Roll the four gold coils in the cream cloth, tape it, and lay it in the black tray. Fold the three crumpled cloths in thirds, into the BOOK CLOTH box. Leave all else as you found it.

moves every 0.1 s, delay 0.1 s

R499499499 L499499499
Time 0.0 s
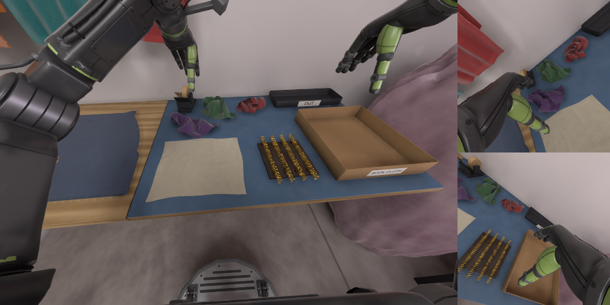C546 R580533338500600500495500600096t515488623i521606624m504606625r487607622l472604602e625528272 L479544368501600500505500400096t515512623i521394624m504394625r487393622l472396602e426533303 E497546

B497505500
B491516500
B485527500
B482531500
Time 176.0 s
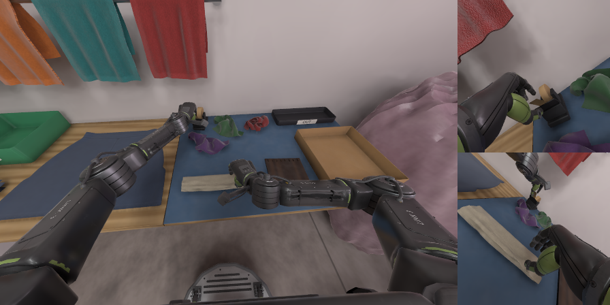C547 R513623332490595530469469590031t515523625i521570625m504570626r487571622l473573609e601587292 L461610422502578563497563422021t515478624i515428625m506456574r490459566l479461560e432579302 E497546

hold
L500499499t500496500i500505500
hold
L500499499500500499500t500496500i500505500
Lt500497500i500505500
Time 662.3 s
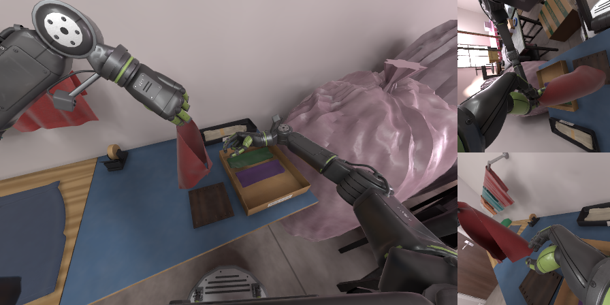C546 R508605351429529435432500574021t515529625i524565625m507564625r490540566l479539559e593587298 L474556333519579558419480555000t514457624i524449626m506449625r490457556l478458551e393544283 E497546

R501496495501501500500t501508498i500498500m500496499r500500499l500500499
R501494492501503500500t500503499i499500500m500499499r500500501l500499500
R501492489502505500500t500504499i500498500m500498500r500500499l500500499
R501491486502506499500t500496501i500499500m500501501r500500501l500500501
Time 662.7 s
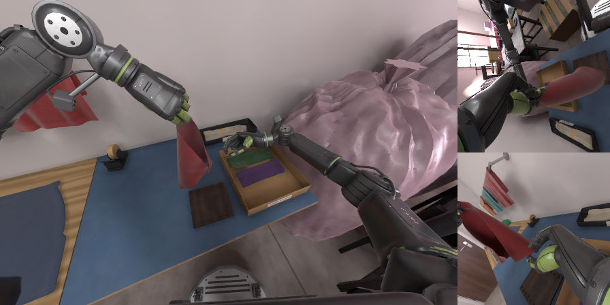C546 R508604349428530438435499576014t515534623i523564625m507562624r490540566l478539559e595587296 L474556333519579558419480555000t514457624i524449626m506449625r490457556l478458551e393544283 E497546

R500490485502506499500
R499490484502506500500
R498491484502507500500
R497493485502507499500
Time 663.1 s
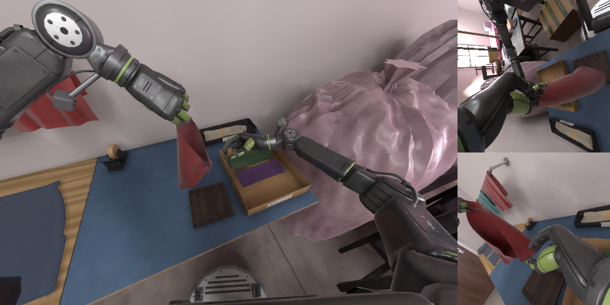C546 R507600343422532446442497581017t515531624i523563625m507563625r490540566l478539560e604587291 L474556333519579558419480555000t514457624i524449626m506449625r490457556l478458551e393544283 E497546

R497495485502506499500
R496496485502506500500e513493493
R495497485502506500500e511493494
R494497485503506499500
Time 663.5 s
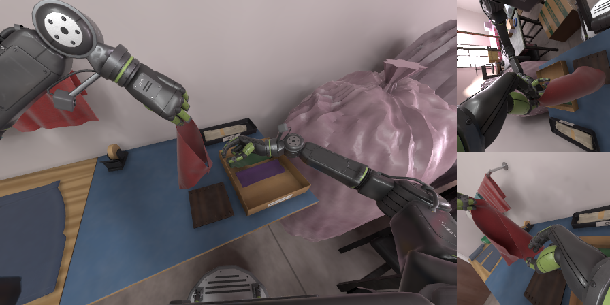C546 R505599337418535455450495587017t515530624i523563625m507563625r490540566l478539560e611584287 L474556333519579558419480555000t514457624i524449626m506449625r490457556l478458551e393543283 E497546

R493498485503506499500
R491498485502506500500
R490498486502506500500
R490498487502505499500
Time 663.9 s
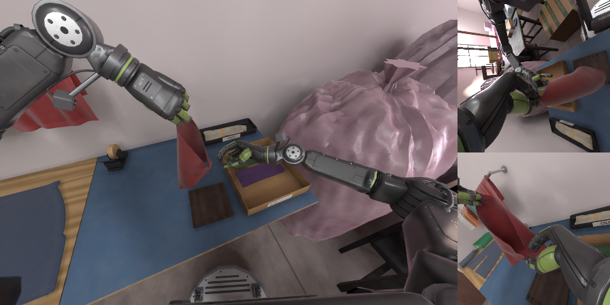C546 R502598331414537463458493591017t515530624i523563625m507563625r490540566l478539560e615581285 L474556333519579558419480555000t514457624i524449626m506449625r490457556l478458551e393543283 E497546

R491498488502504499500
R493498491501503500500
R496499494501502500500
hold
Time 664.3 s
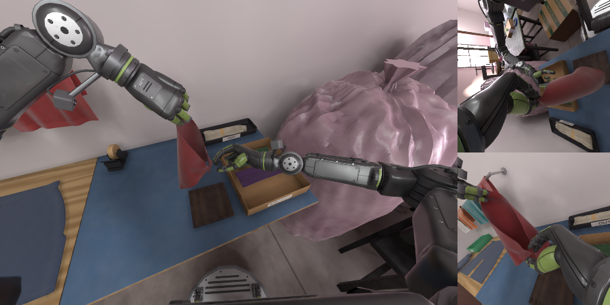C546 R498598328413538469464491593017t515530624i523563625m507563625r490540566l478539560e616572288 L474556333519579558419480555000t514457624i524449626m506449625r490457556l478458551e393543283 E497546

hold
hold
hold
hold
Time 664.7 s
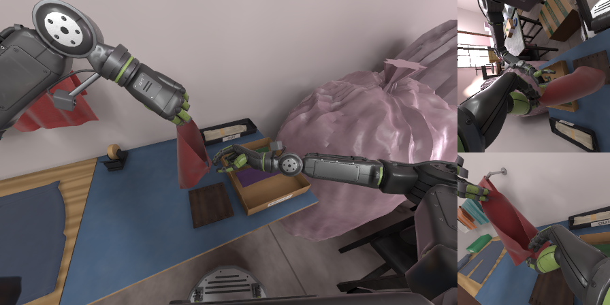C546 R498598328413538470464490593017t515530624i523563625m507563625r490540566l478539560e615569289 L474556333519579558419480555000t514457624i524449626m506449625r490457556l478458551e393543283 E497546

hold
hold
R495498497
R492497496499500499500
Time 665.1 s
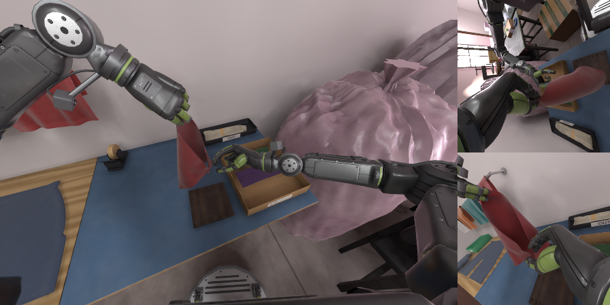C546 R498598328413538470464490593017t515530624i523563625m507563625r490540566l478539560e615569289 L474556333519579558419480555000t514457624i524449626m506449625r490457556l478458551e393543283 E497546

R488496496
R486497496
R486499495
R487501494
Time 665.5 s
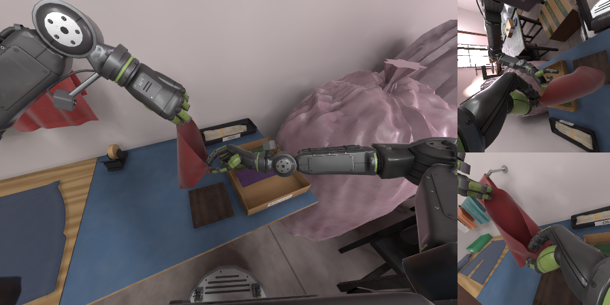C546 R493597326413538470464492593017t515530624i523563625m507563625r490540566l478539560e611558295 L474556333519579558419480555000t514457624i524449626m506449625r490457556l478458551e393543283 E497546

R490503495
R494504497
R498505498
R500505498
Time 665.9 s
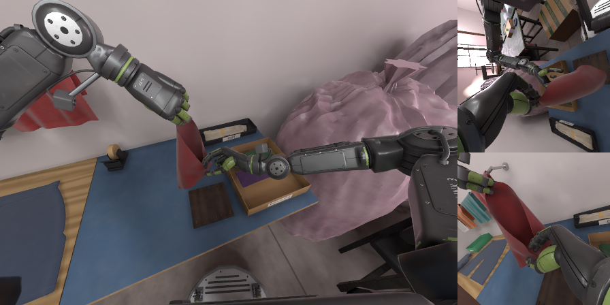C546 R489599325413538470464492593017t515530624i523563625m507563625r490540566l478539560e606554299 L474556333519579558419480555000t514457624i524449626m506449625r490457556l478458551e393543283 E497546

R501504499
R502502499
hold
hold
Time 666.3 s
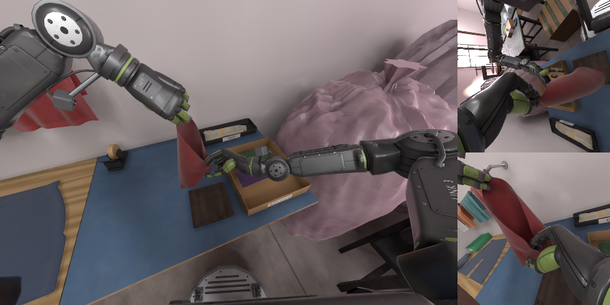C546 R489601325413538470464492593017t515530624i523563625m507563625r490540566l478539560e606556299 L474556333519579558419480555000t514457624i524449626m506449625r490457556l478458551e393543283 E497546

hold
hold
hold
hold
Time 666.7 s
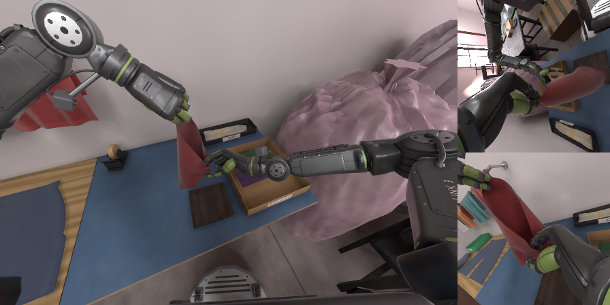C546 R489601325413538470464492593017t515530624i523563625m507563625r490540566l478539560e606557299 L474556333519579558419480555000t514457624i524449626m506449625r490457556l478458551e393543283 E497546

hold
hold
hold
R500499499
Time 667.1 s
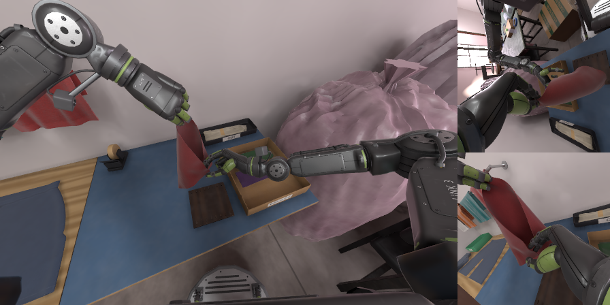C546 R489601325413538470464492593017t515530624i523563625m507563625r490540566l478539560e606557299 L474556333519579558419480555000t514457624i524449626m506449625r490457556l478458551e393543283 E497546

hold
hold
hold
hold
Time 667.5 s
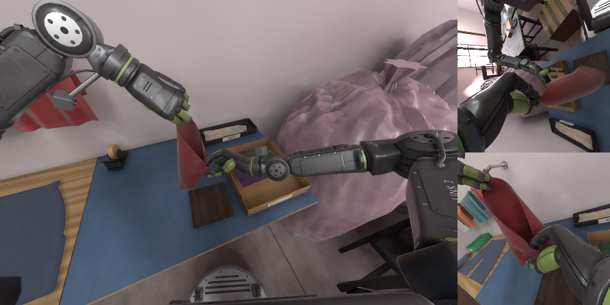C546 R489601325413538470464492593017t515530624i523563625m507563625r490540566l478539560e606557299 L474556333519579558419480555000t514457624i524449626m506449625r490457556l478458551e393543283 E497546

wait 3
R499499501501500500500t500505500i500496500m500495500
R499499503
R500500502501501501500i500496500m500494500
Rt500504500i500496500m500494500
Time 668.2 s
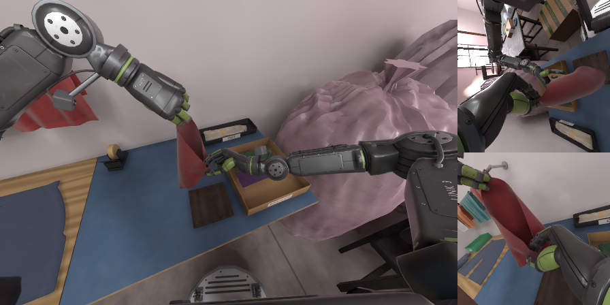C546 R489601326413539470464491593009t515534624i523559625m507559626r490540566l478539560e606557299 L474556333519579558419480555000t514457624i524449626m506449625r490457556l478458551e393543283 E497546

R500499498500500500500t500504500i500496500m500494500
Rt500504500i500496500m500494499
Rt500504500i500495500m500494499
Rt499504500i500495500m500495500
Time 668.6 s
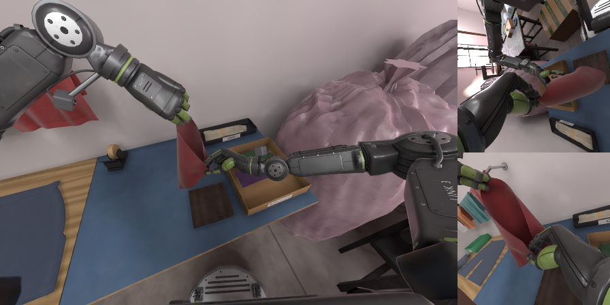C546 R489601326412538470464491593000t516539624i524555625m507552625r490540566l478539560e605558299 L474556333519579558419480555000t514457624i524449626m506449625r490457556l478458551e393543283 E497546

Rt499505500i500495500m500495500
Rt500507499i500494499
Rt500506499i500498499m499496498
Rt500510497i499496499m499493497r500500499l501500499
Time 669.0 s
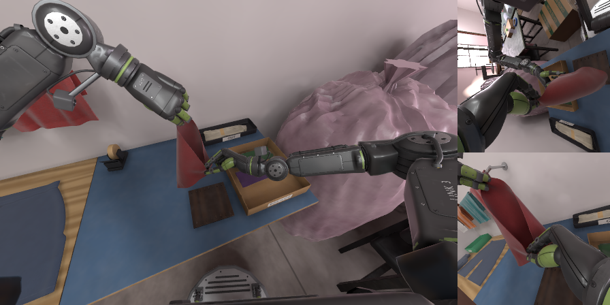C546 R489601326412538470464491593000t515538626i525551626m507550627r490540566l478539560e605557299 L474556333519579558419480555000t514457624i524449626m506449625r490457556l478458551e393543283 E497546

Rt501515495i498494498m498492496r500500497l501500497
Rt501517494m498491495
Rr500500497l501500497
Rr500500497l501500497
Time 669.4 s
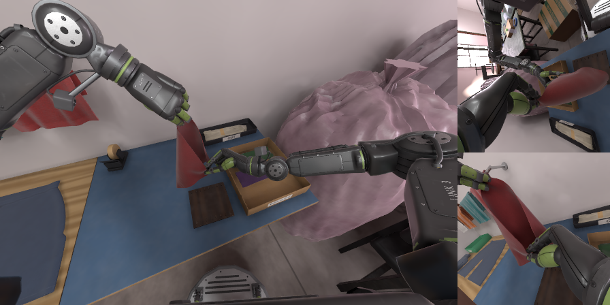C546 R489601326412538470464491593000t516539625i524550626m505548626r490540564l479539557e606557299 L474556333519579558419480555000t514457624i524449626m506449625r490457556l478458551e393543283 E497546

Rr500500497
Rr500500497l500500498
Rr500500497l500500498
Rl500500498
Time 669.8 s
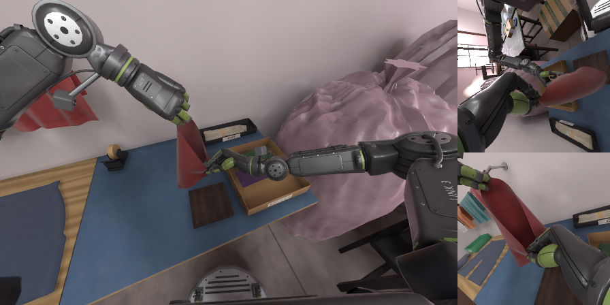C546 R489601326412538470464491593000t516540625i524550626m505548626r490540560l479539554e605557299 L474556333519579558419480555000t514457624i524449626m506449625r490457556l478458551e393543283 E497546

R501499499r500501497l500501498 L501499499500499500500
R502498499 L502499498500496499500t502487495i498507497m499507497
R503497500501500499500 L502498498500493497500
R505496500501500498500r499501499l500501499 L503497499499489496500t502488495m500506497
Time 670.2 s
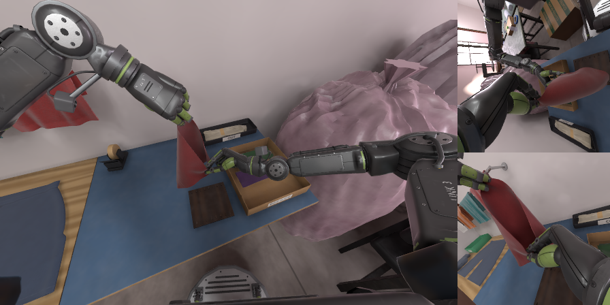C546 R490601326413538471464490593000t516540625i524550626m505548626r490541557l479540552e606558299 L475556333518579558417481552000t514457624i524449626m506449625r490457556l478458551e393543283 E497546

R507495501502500498500 L503497499498487495500t502488496i498507497
R509493502502500497500r499502499l500501499 L504497499498487494500
R511492503503500496500 L505496499499487494500t502489496
R513491504503500495500 L507495499499487495500
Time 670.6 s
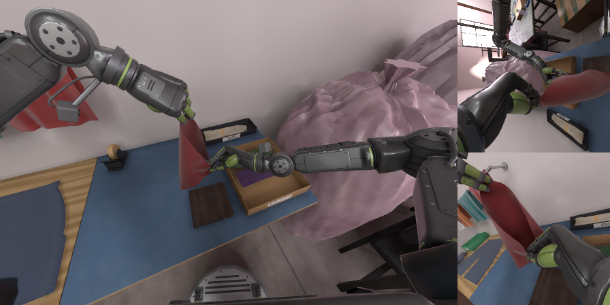C546 R493599328414543472464489593000t516540625i524550626m505548626r490542556l478541551e608554298 L476555333513579559407489535000t515456624i524448626m507448625r490457556l478458551e391543281 E497546

R516490504503501495500 L508495499498487495500
R518488505504501494500 L508495500498486495500
R519488506504500494500 L509495500499486495500e501493500
R519487506504500493500 L509495500499487494500e502492500
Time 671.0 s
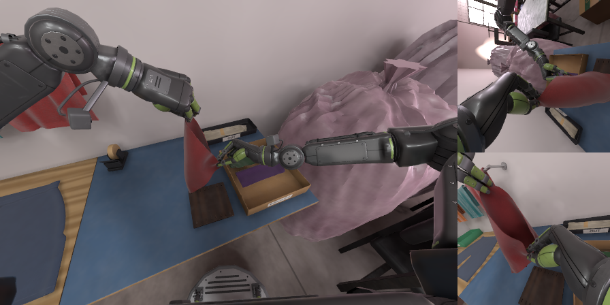C546 R500595330418551475464487592000t516540625i524550626m505548626r490543556l478541551e611546295 L479553334507580559401497516000t515456624i524448626m507449625r490457556l478458551e391542281 E497546

R519487506505500493500 L510495499499487494500
R519487506505500493500 L510496500498487495500i498507497
R519487506505501493500 L510496500498487495500
R519487507505501493500 L510497500499486494500
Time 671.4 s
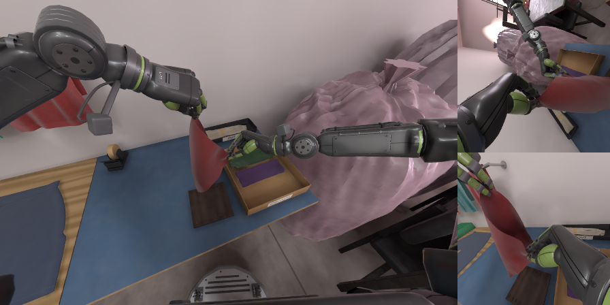C546 R509590334423561479463485592000t516540625i524550626m505548626r490543556l478541551e616539290 L483552334502581558400505496000t515456624i524447626m507449625r490457556l478458551e392539282 E497546

R519488507504500493500 L509497500499486494500
R519489506504500493500 L510497500498487495500
R518488506505501493500 L510498500498487495500
R518488506505501493500 L510500500499487495500
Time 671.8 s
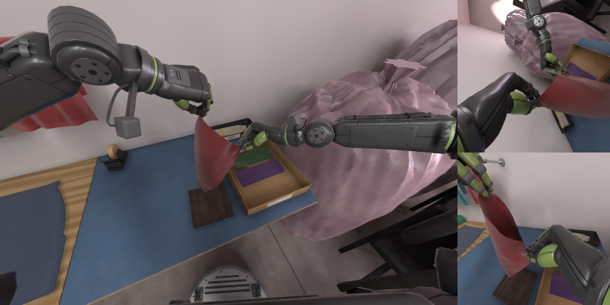C546 R517586337430569484462483591000t516540625i525550626m505548626r490543556l478541551e619535284 L487551335497583556404513476000t515456624i524447626m507449625r490457556l478458551e395536284 E497546

R517489506505500493500e506493490 L509500500499486495500
R517490506504500493500 L510500500498486494500
R517490506504501493500 L510501500498486494500
R517490506505501493500e508505491 L510502500498487495500
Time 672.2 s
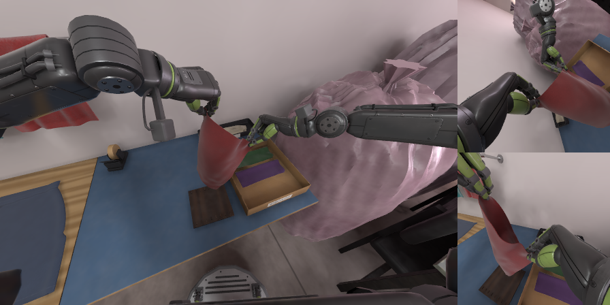C546 R525582340437577489461481590000t516540625i525550626m505548626r490543556l478541551e622531279 L491552335493585553412520456000t516456624i524447626m507449625r490457556l478458551e399534288 E497546

R517490506505500493500e508508492 L510502500499487495500
R517492506504500493500e507506493 L511503501499486495500
R516491505504500493500 L511504501498486495500
R516492506505501493500 L510504501498487495500
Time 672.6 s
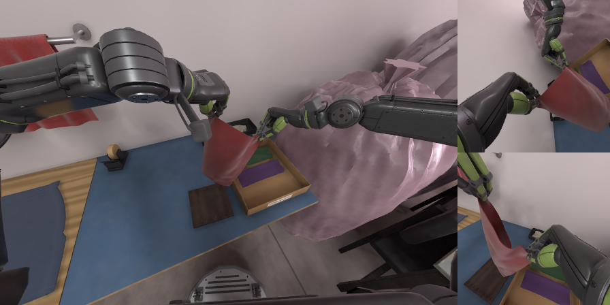C546 R533579343446584495459479589000t516540625i525550626m505548625r490543556l478541551e625533276 L496553336490587549425525439000t516456624i524447626m507449625r490457556l478458551e406532292 E497546

R516492506505501494500 L509505500499487495500
R516493505504501493500 L509505500499487495500e519495509
R516493505505500493500 L510506500499486494500e520495509
R515494506505500493500 L511506500499486494500
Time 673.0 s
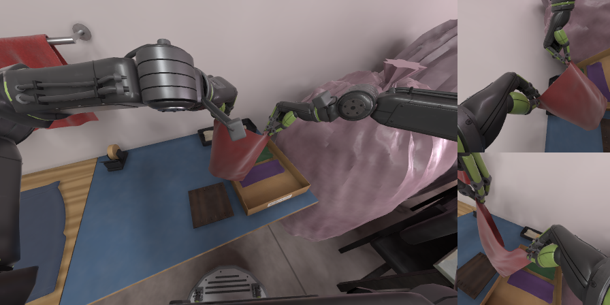C546 R541576347454589501458477588000t516540625i525550626m505547625r490543556l478541551e626532272 L500556336487589544440529425000t516456624i524446626m507449625r490457556l478458551e414530296 E497546

R515494506505501493500 L511508501498487495500
R515494506504501493500 L510509501498487495500
R514495505504500493500 L510508501499486495500
R513495505505500493500 L511508501499487495500
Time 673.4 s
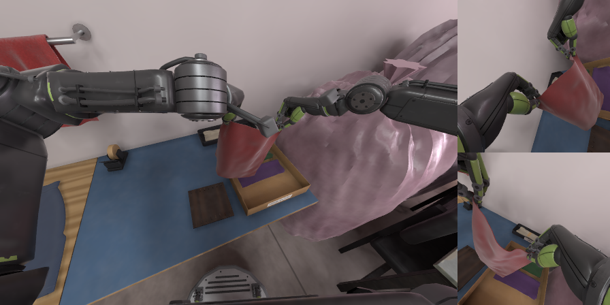C546 R548575350464593507456476587000t516540625i525550626m505547625r490543556l478541551e627532270 L505560337486591539459531414000t517456624i524446626m507449625r490457556l478458551e423529301 E497546

R514495505505501493500e502504498 L511509500498487495500
R515495505504501493500 L511510500498487494500
R514496505504500493500 L511510501499487494500
R513496506505500494500 L510510501499486495500e524499504
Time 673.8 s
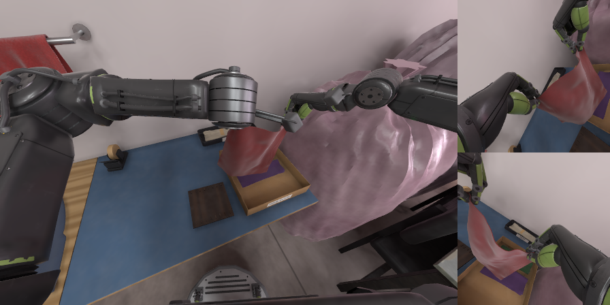C546 R555573353473595514454475585000t516540625i525550626m505548625r490543556l478541551e628533269 L510564338487593534480531407000t517456624i524446626m507450625r490457556l478458551e434531304 E497546

R511496505505501494500 L510510501498486495500e523492501
R510496503504501494500 L509508501498487495500e521491500
R509496502503500495500 L507507500499487495500e519490499
R507497503502500496500i497493497 L506506500499488495500e518493499
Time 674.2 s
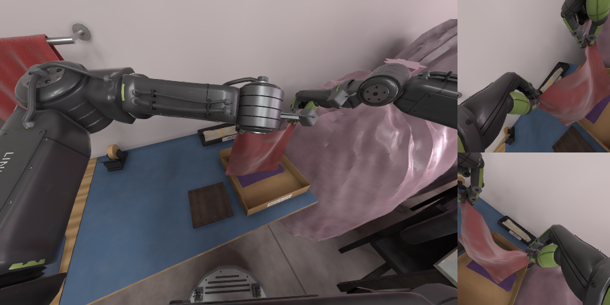C546 R561572355482596520453474584000t516541625i525550626m505548625r490543556l478541551e629533267 L515569338488595529501529404000t517456624i524446626m507450625r490457556l478458551e443529305 E497546

R505498502502500496500 L505505500499490496500e515496499
R504498501502500497500 L504504500499492497500e512497499
R502497500502500498500 L502502500499494497500e509497499
R501497500 L501500499500496498500
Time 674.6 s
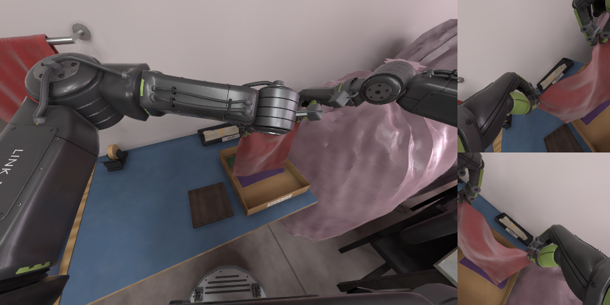C546 R564572357486596523452474583000t516541625i524551626m505548625r490543556l478541551e629532267 L518571339489596525517527405000t517456624i524446626m506450625r490457556l478458551e449526304 E497546

L500500499500498499500e504495498
R499499499
hold
hold
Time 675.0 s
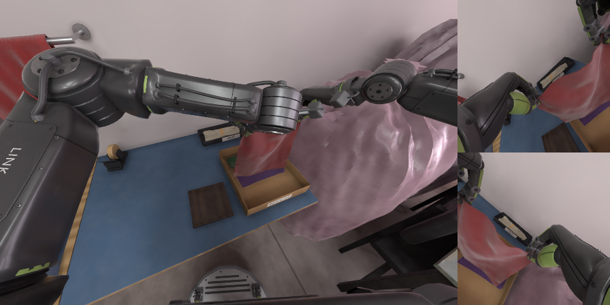C546 R564571357487596523451473583000t516541625i524551626m505548625r490543556l478541551e629532267 L518572339490596525520526406000t517456624i524446626m506450625r490457556l478458551e451525304 E497546

hold
hold
L498499498
R498499498
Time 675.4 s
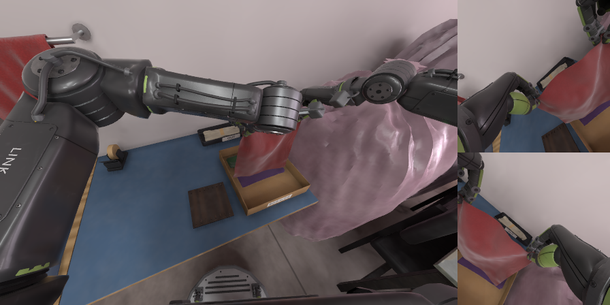C546 R564571357487596523451473583000t516541625i524551626m505548625r490543556l478541551e629532267 L518572339490596525519526406000t517456624i524446626m506450625r490457556l478458551e451525304 E497546

hold
L498498499
hold
hold
